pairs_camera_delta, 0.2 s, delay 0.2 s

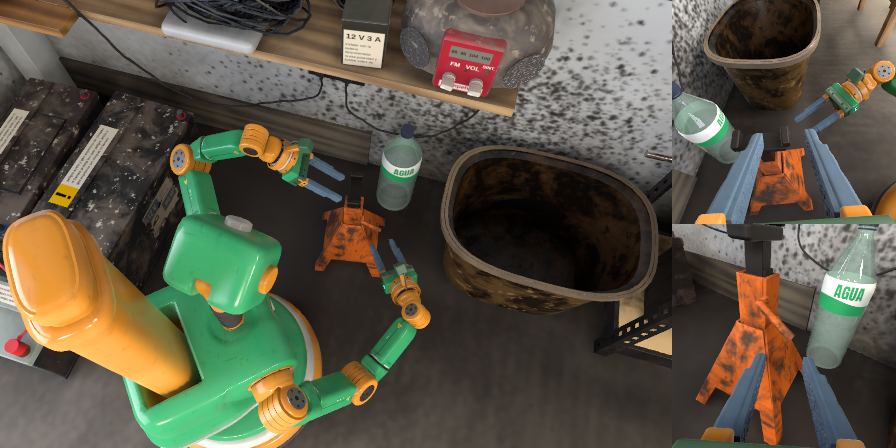R 122 59 1304, -27 -64 72, 96 -25 13, 40. L 3 -86 1154, 76 38 53, -12 88 -45, 46. Camera 1385, 1 -45 -89

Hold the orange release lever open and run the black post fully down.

R: position x=+1 y=+2 z=-1 rotation rx=+0.0 ry=-0.2 rz=-0.1 | L: position x=-1 y=-1 z=-2 rotation rx=+0.0 ry=-0.1 rz=+0.1
